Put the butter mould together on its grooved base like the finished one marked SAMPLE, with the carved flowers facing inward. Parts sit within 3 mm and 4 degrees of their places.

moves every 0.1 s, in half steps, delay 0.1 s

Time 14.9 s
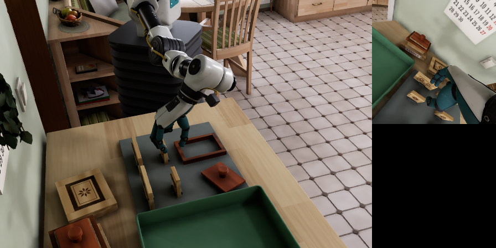C534 R476659471500600500405500469035t515522624i524572625m506572625r490540566l479539559e473626554

hold
hold
R499496506
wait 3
R497500506
R497514506e498518498
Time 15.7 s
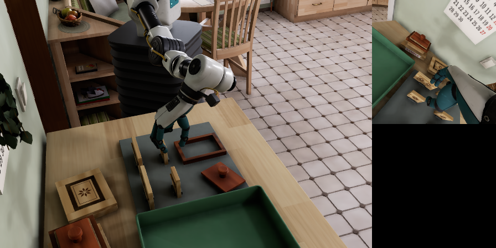C534 R476659471500600500405500469035t515522624i524572625m506572625r490540566l479539559e473626554

R496532504e498538496
R498548504e500554496
R500546504e497556494
R500536504e497552494
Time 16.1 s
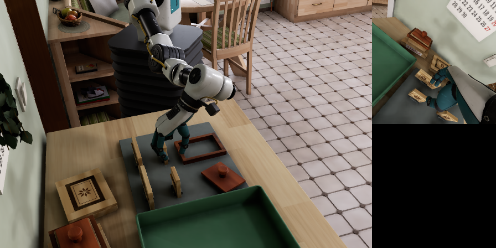C534 R476667471499600500405500469035t515522624i524572625m506572625r490540566l479539559e472633554

R498522504e497538494
Re498516496
hold
hold
